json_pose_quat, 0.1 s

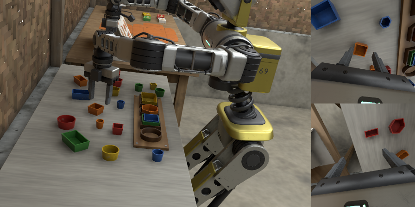R 460 -378 132, 0 0 -100, 0 100 0, 110. L 464 53 57, -1 0 -100, -89 46 1, 56. Base. Camera 399 1233 581, -10 -91 -40, -99 5 14
{"right": {"position": [0.460, -0.378, 0.132], "rotation": [0.000, 0.001, 1.000, -0.002], "gripper": 0.110}, "left": {"position": [0.464, 0.053, 0.057], "rotation": [0.003, 0.520, -0.854, -0.003], "gripper": 0.056}, "base": [0.000, 0.000, 0.000]}

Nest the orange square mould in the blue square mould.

{"right": {"position": [0.461, -0.378, 0.132]}, "left": {"position": [0.472, 0.054, 0.052], "rotation": [0.003, 0.501, -0.865, 0.001]}}
